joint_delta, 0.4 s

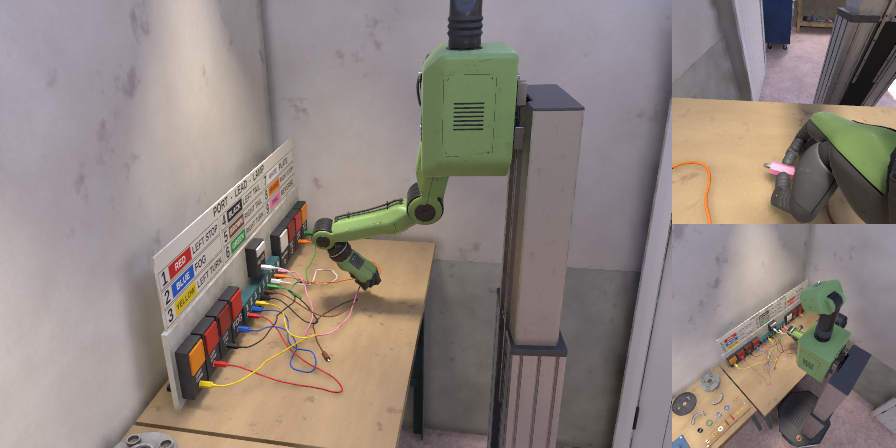R joints 3 12 72 -107 -151, 284 -338 37, 2 -49 -87, -91 36 -22, 2, tips 18 33 107, 19 56 107, 6 44 65, -10 42 58. Torso joints 929. Base. Camera 146 1217 877, 13 -91 -39, -99 -12 -4

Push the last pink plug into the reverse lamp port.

R307497824642645499t502518489i503484490m500501498r500501498
